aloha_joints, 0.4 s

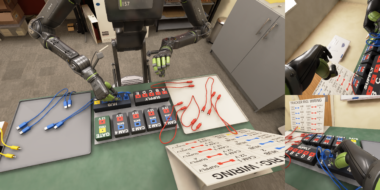R joints 3 53 -34 117 40 -29 57, 414 -145 71, 7 66 -75, 100 0 9, 0, tips 15 38 123, 16 59 126, 6 45 63, -10 43 56, -22 42 51. L joints 9 41 -59 128 -67 -39 62, 416 52 183, 90 -13 -42, -28 57 -77, 14, tips 17 -27 107, 17 -67 108, 6 -43 75, -10 -40 66, -22 -39 60. Torso joints 434. Base. Camera 791 -128 625, -54 15 -82, 20 98 5
[0.160, 0.718, -1.028, 2.234, -1.173, -0.687, 1.088, 0.14, 0.017, -0.027, 0.107, 0.017, -0.067, 0.108, 0.006, -0.043, 0.075, -0.010, -0.040, 0.066, -0.022, -0.039, 0.060, 0.060, 0.927, -0.585, 2.047, 0.690, -0.501, 0.996, 0.00, 0.015, 0.038, 0.123, 0.016, 0.059, 0.126, 0.006, 0.045, 0.063, -0.010, 0.043, 0.056, -0.022, 0.042, 0.051, 0.434, 0.000, 0.000, 0.000]

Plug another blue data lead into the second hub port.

[0.159, 0.718, -1.027, 2.233, -1.175, -0.686, 1.090, 0.14, 0.017, -0.026, 0.107, 0.017, -0.067, 0.108, 0.006, -0.043, 0.075, -0.010, -0.040, 0.066, -0.021, -0.039, 0.060, 0.063, 0.926, -0.587, 2.042, 0.691, -0.492, 0.992, 0.00, 0.015, 0.048, 0.120, 0.018, 0.045, 0.122, 0.006, 0.045, 0.063, -0.010, 0.043, 0.055, -0.021, 0.041, 0.051, 0.434, 0.000, 0.000, 0.000]
